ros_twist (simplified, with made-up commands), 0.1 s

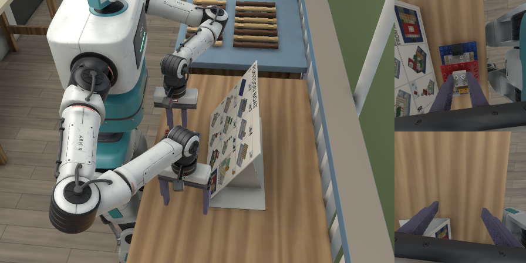R 277 -321 117, 0 0 -100, -97 24 0, 103. L 236 -39 126, 0 0 -100, -100 5 0, 30. Base. Camera 341 -974 1067, -3 70 -71, 100 3 -1

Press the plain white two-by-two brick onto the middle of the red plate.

right_twist: {linear: {x: 0.000, y: 0.000, z: 0.000}, angular: {x: 0.00, y: 0.00, z: 0.00}}
right_gripper: {position: 0.103}
left_twist: {linear: {x: -0.002, y: 0.000, z: -0.005}, angular: {x: 0.00, y: 0.00, z: 0.00}}
left_gripper: {position: 0.000}
cmd_vel: {linear: {x: 0.000, y: 0.000}, angular: {z: 0.00}}
